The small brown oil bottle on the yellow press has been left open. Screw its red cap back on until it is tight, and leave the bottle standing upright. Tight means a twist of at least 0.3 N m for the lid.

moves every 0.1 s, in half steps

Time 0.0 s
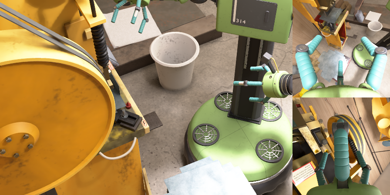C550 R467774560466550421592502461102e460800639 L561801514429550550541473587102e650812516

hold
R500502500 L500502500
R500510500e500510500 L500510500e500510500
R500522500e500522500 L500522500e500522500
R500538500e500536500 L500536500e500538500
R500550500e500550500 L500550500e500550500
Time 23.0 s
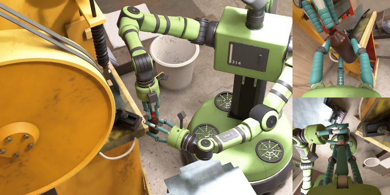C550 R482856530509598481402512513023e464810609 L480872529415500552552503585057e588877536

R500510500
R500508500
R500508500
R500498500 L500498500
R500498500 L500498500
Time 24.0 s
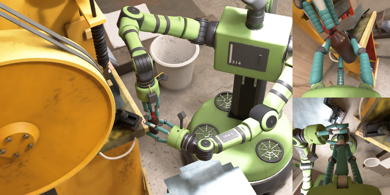C550 R482856530509598481402512514023e464810609 L480873529415500552552504585057e588877536

R500502500498532499500
R500502500498556499500
R502502501500576500500
R502502501500596500500
R502502501500610500500e515472496
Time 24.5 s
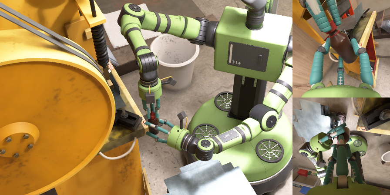C550 R483856530501598479416512552023e465807610 L480873529415500552552504585057e588877536

R502502501500620500500
R502502501497624501500
R501502498497626501500
R501502498497626501500e534460468
R501502498499626502500
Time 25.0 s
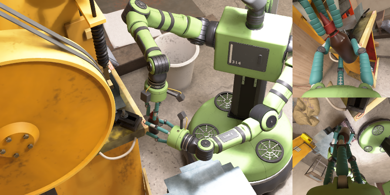C550 R483856530485598485479512597023e470800606 L480873529415500552552504585057e588877536

R501502498499628502500e535470455
R501502498499628502500e528484451
R501502498497628501500e517504448
R501502498497626501500
R499504497499626502500e518506453
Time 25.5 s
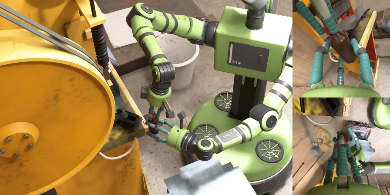C550 R483856530479598501558512581023e476797597 L480873529415500552552504585057e588877536

R499502497499626502500e516510454
R501502498499626502500
R498502499499628502500
R498502499499628502500e518502469
R498502499499628502500
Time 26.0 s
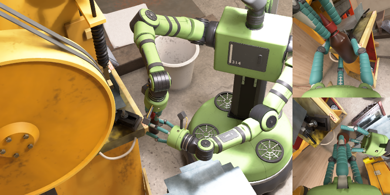C550 R483856529486598516599512511023e479798589 L480873529415500552552504585057e588878536

R498502499501626503500e508506479
R498502499501626503500
R498502499501626503500
R499502502501626503500e497504501
R499502502501624503500e487510509
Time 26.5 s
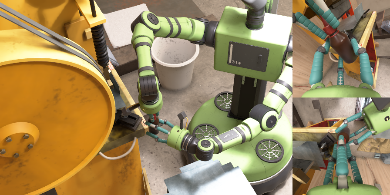C550 R483857529503598521575512435023e480799587 L480873529415500552552504585057e588877536

R497502501499616502500e480516514
R497502501500606500500
R497502501500592500500
R499502502502580501500
R499500502502566501500
